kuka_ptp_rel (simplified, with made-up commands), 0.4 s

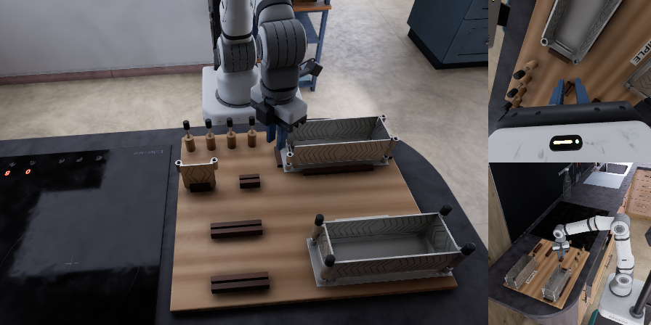R joints -7 9 107 1 65 60, 504 58 129, 0 1 -100, 81 59 1, 20. Torso joints 555. Base. Camera 990 -39 626, -65 3 -76, 8 100 -2

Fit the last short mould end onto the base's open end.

PTP_REL {A1 11.79, A2 1.94, A3 -2.31, A4 -0.32, A5 0.15, A6 8.01}
